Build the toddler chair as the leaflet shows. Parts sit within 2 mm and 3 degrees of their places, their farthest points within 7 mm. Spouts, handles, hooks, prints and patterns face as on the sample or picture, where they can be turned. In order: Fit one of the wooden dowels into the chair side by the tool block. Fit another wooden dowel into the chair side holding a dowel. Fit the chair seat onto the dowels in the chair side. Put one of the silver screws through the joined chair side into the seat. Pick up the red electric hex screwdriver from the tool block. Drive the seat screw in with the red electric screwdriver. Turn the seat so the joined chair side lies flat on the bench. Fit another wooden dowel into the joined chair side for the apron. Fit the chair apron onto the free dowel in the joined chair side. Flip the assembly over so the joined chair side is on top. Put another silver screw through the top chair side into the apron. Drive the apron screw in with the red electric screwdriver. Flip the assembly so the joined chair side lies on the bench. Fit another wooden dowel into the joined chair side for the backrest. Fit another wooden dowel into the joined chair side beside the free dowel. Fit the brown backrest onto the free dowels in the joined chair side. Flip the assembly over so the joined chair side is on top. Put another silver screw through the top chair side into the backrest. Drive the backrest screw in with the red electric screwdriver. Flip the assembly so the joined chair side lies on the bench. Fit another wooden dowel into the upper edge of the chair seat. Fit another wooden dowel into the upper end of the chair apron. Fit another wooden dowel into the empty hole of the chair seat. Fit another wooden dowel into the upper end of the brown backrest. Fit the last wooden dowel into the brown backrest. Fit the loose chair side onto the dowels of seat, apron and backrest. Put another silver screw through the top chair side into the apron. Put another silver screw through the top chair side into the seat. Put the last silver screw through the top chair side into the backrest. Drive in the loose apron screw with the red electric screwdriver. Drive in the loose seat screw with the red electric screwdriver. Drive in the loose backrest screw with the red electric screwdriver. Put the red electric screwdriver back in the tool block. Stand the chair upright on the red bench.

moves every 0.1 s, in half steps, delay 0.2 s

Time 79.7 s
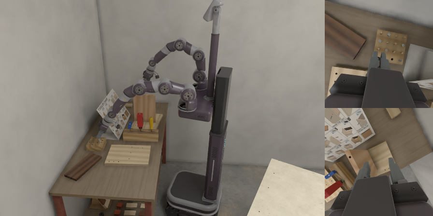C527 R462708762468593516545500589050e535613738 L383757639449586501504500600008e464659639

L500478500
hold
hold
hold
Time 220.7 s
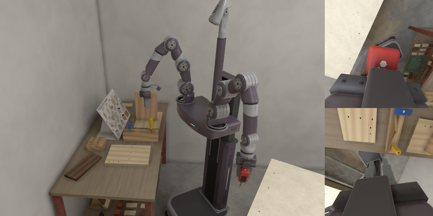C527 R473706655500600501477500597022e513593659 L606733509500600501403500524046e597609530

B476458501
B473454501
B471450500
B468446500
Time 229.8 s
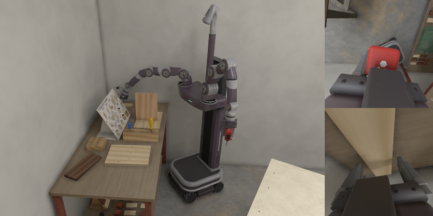C527 R391782825451587505491500400092e472690807 L616751631500600500403500523046e608628653

R499508502
R500506500
hold
hold
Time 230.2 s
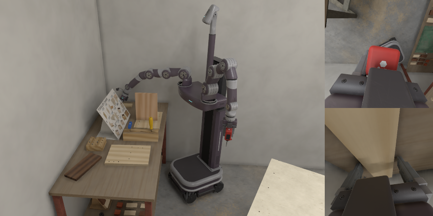C527 R390786825450587505490500400092e473696807 L616751631500600500403500523046e608628653

R502498501
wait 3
R502498501500500500460
R502498501500500500460
R502498501500500500460
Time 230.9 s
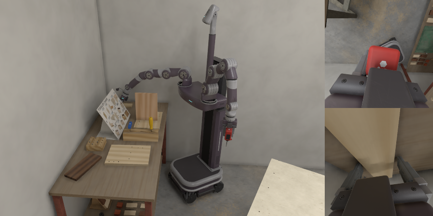C527 R390786825450587505490500400092e473696806 L616751631500600500403500523046e608628653

R502498501500500500490
R502498501500500500490
R502498501500500500490
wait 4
R500492500
R501484498
R503472499500498500500
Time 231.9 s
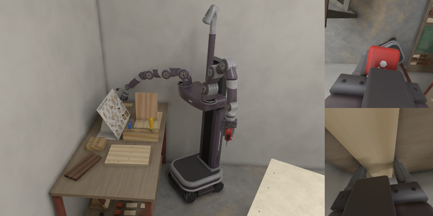C527 R390786826450587505491500400070e473696807 L616751631500600500403500523046e608628653

R508462498501496498500
R522454496505490496500
R537452491509482494500
R555456486512472489500
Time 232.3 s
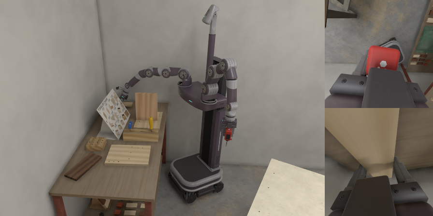C527 R391782825451587504492500400070e472690807 L616751631500600500403500523046e608628653

R567460482516464484500
R574462482518460483500
R580464481517458482500
R580464481516456484500
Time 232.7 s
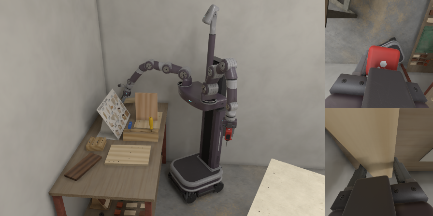C527 R401773822457590504512510401070e473672806 L616751631500600500403500523046e608628653

R579464483514456483500
R579468483514456483500
R576470483514454483500
R573470484512454482500
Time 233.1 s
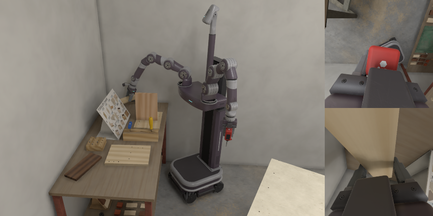C527 R418765818467594502545518412070e478656805 L616751631500600500403500523046e608628653

R572472485509454482500
R572476485509454482500
R571478487508454484500
R568480488507454483500
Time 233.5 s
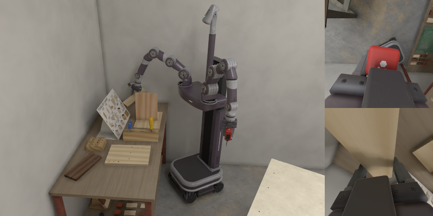C527 R432759815477597502571518432070e484645803 L616751631500600500403500523046e608628653

R565482488507454483500
R562486490506454484500
R560490492504454483500
R558492493501454484500
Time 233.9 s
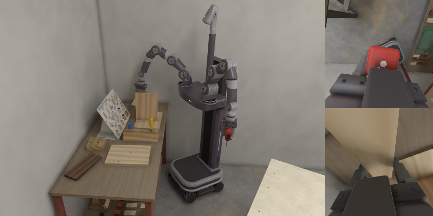C527 R447755811488599502592512462070e489638801 L616751631500600500403500523046e608628653

R555494493501452484500
R554500495499452483500
R549502494499454483500
R547504495498456484500
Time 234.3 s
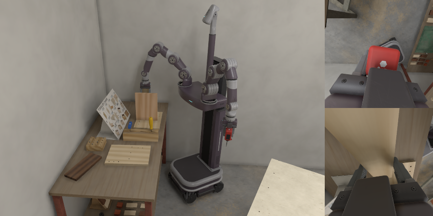C527 R461753809500600502600500501070e492634800 L616751631500600500403500523046e608628653

R544506498496454485500
R544510498496454485500
R539514499496456485500
R536516500494456484500
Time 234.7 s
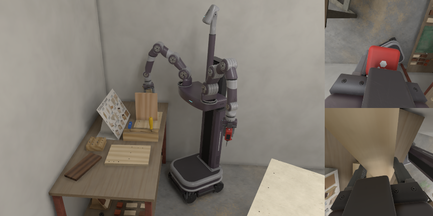C527 R470754808510599502594490532070e492634799 L616751631500600500403500523046e608628653

R535518502492454483500
R532520502491454484500
R529524503490456486500
R528526504488456485500
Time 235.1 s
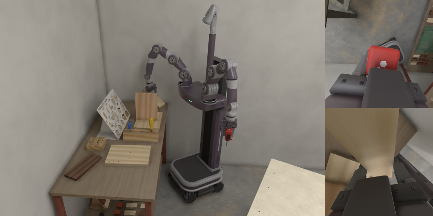C527 R480758808523597503572481566070e489637800 L616751631500600500403500523046e608628653

R527528503488458485500
R524528504488458485500
R523528506487456484500
R522530507485456483500
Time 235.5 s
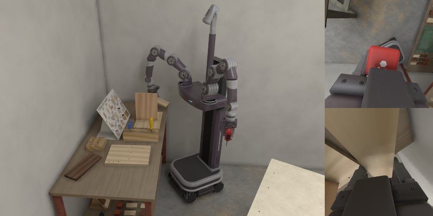C527 R485764808531595504547481586070e485644801 L616751631500600500403500523046e608628653

R519532508484458484500
R519534508484460484500
R517534507484464487500
R514536504488470489500
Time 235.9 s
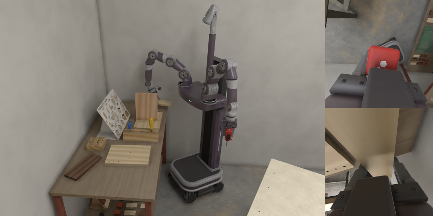C527 R491772810542590506509489599070e481652802 L616751631500600500403500523046e608628653

R509538504491478492500
R505538503495488497500
R502534501498496499500
R502524501
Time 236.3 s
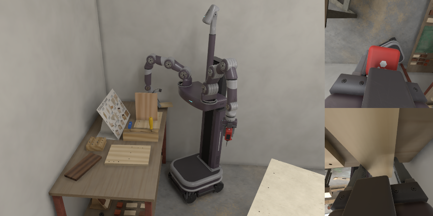C527 R494779811548587508487498599070e477662803 L616751631500600500403500523046e608628653

R502516501
R500508500
R500506500
hold
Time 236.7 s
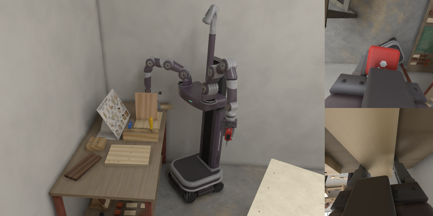C527 R494786811549587508483500599070e475668804 L616751631500600500403500523046e608628653

hold
R502508501500500500522
hold
L499496502
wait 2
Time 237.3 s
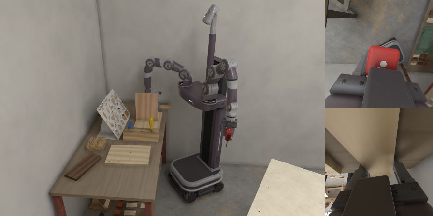C527 R494786811549587509483500598070e475668803 L617751631500600500403500523046e608628652

hold
R504506498500502500500
hold
hold
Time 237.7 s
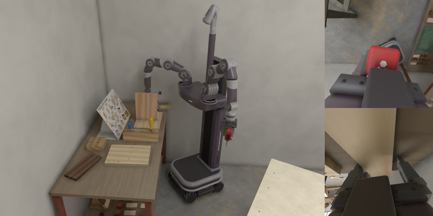C527 R494786812549587508483500598091e475668804 L616751631500600500403500523046e608628652

hold
R502500497 L500484500
R501492496 L500470500
R498476496 L499458502
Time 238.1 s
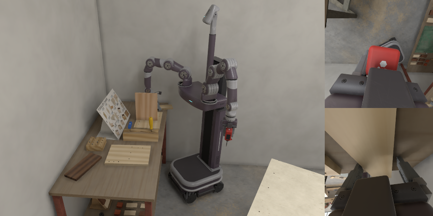C527 R494786811549587508483500599091e475668804 L616751631500600500403500523046e608628652

R499462502 L499450502
R512460508 L502456501
R528466516 L502466501
R541478522 L502482501
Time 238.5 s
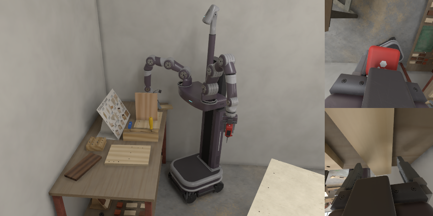C527 R493782811549587509483500599092e476664803 L616743631500600500403500523046e605622659

R547488524
R540494519
R527496513
R514500507
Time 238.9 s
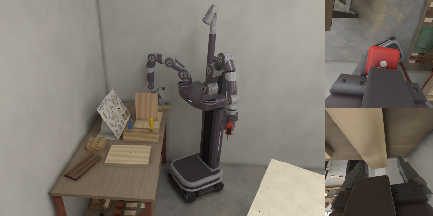C527 R501777815549587508483500599092e480658808 L616739631500600500403500523046e604620662

hold
hold
R500498500 L500496500
hold
B500506500
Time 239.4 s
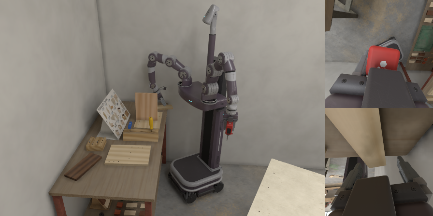C527 R505777817549587508483500599092e482658810 L616739631500600500403500523046e604620662

B499517500
B498529499
B497539499
B497548499
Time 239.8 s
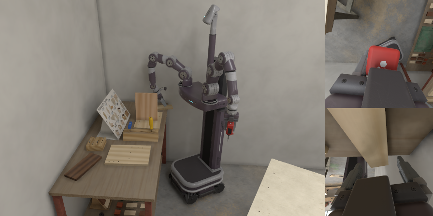C527 R507777813549587508483500599092e483658807 L618738628501600499403501523046e605620659

B496555499
B496560499
B496564499
B496565499
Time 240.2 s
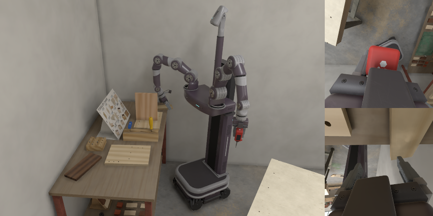C527 R518776793549587508484500599092e493658789 L629738607500600500403500524046e615620641

B496563498
B496559498
B496554499
B497547499
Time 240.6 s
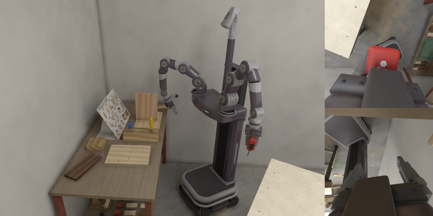C527 R533776769549587508484500599092e507658765 L642739582500600500403500524046e629620616

B498538499
B498527500
B499515500
hold
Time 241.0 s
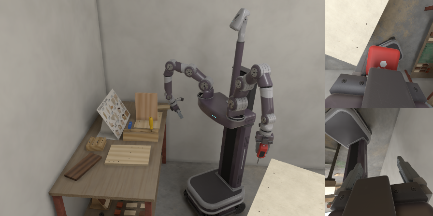C527 R542776752549587508484499599092e518658747 L652739565500600500403500524046e638619598

hold
L498496503
hold
hold
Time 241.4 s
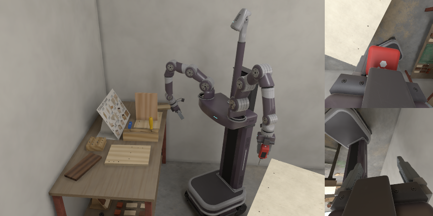C527 R543777751549587508484500599092e520658744 L652738564500600500403500524046e640619595

hold
hold
hold
R498500506500508500500
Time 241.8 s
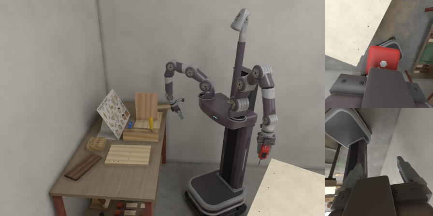C527 R543776750549587508484500599092e520658744 L652739563500600500403500524046e640620594

R498498511500518500500
R497498519500532500500
R494500527500544500500
R491498535500556500500
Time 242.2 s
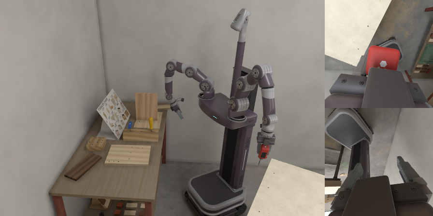C527 R543776752550587503494500600092e520658746 L652739564500600500403500524046e640620594

R488498540499564502500
R487498542499568502500
R486498543500568500500
R485498545500566500500
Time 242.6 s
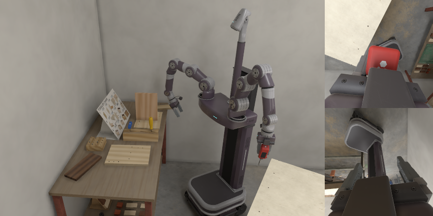C527 R540776760546587481538500593092e526659759 L652739564500600500403500524046e640620594

R485498545500566500500
R483498544500566500500
R483498544500568500500
R482498546499568502500
